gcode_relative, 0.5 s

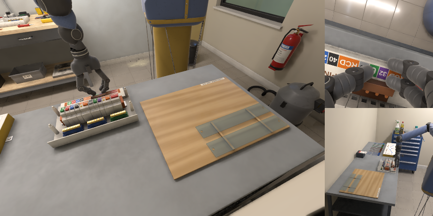R 621 -439 906, 1 0 -100, -55 84 0, 20, tips 0 -20 174, 15 22 176, -15 23 176. Base. Camera 1186 -134 1337, -70 1 -71, 5 100 -3

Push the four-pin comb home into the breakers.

G91 G1 X19.9 Y7.4 Z0.1 A0.0 B0.0 C0.0 S34.9
M100 (thumb) 0.0 -1.6 0.3
